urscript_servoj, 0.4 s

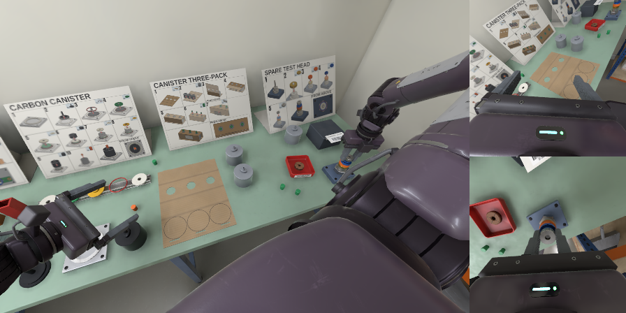R joints 4 121 -64 91 -30 30 -50, 212 -675 107, 0 0 -100, -66 -75 0, 30. L joints 27 61 -35 127 -41 -1 -137, 456 48 238, 37 -81 -45, -91 -22 -34, 110. Torso joints 825. Base. Camera 115 -50 652, 51 -40 -76, -61 -79 0
servoj([0.0736, 2.1128, -1.1169, 1.5925, -0.5273, 0.5199, -0.8742]) # right
rq_move(185) # right
servoj([0.4730, 1.0722, -0.6029, 2.2211, -0.7242, -0.0148, -2.3946]) # left
rq_move(0) # left
set_torso([0.825])
set_base([0.000, 0.000, 0.0000])

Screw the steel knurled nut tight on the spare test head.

servoj([0.2881, 2.0539, -1.1682, 1.5680, -0.7230, 0.4616, -0.1014]) # right
rq_move(207) # right
servoj([0.4719, 1.0734, -0.6024, 2.2219, -0.7232, -0.0148, -2.3946]) # left
